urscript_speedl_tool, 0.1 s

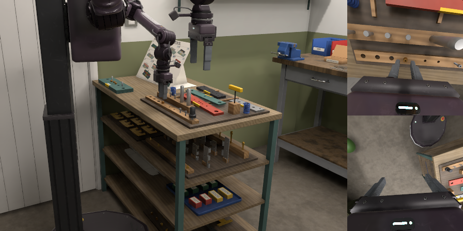R 85 205 1106, 0 100 0, -28 0 96, 110. L -47 475 1671, 0 100 0, 50 0 -86, 29. Base. Camera 1361, 0 33 95, 100 -1 0

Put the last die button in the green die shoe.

speedl(in_tool([0.000, 0.000, 0.000, 0.00, 0.00, 0.00]), a=5) # right
rq_move(0) # right
speedl(in_tool([-0.008, 0.004, 0.034, 0.00, 0.00, 0.00]), a=5) # left
rq_move(189) # left
set_base([0.000, 0.000, 0.00])
